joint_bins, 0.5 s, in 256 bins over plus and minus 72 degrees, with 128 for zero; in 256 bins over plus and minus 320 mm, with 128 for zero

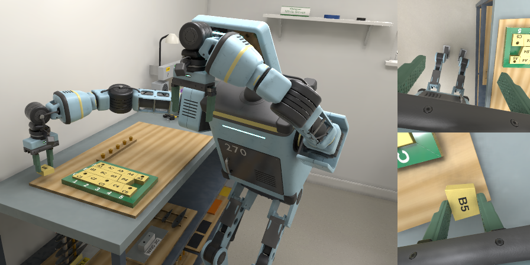R joints -51 127 69 42 -76 85 72, 586 -592 912, 0 0 -100, 99 11 0, 40. L joints 150 1 -73 69 -65 115 -102, 431 -35 1225, 1 0 -100, 0 -100 0, 110. Torso joints 380. Base. Camera 1133 492 1513, -76 -54 -37, -60 80 6

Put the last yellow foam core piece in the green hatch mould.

139 112 128 172 120 131 99 92 128 128 128 128 128 128 128 255 127 128 128 128
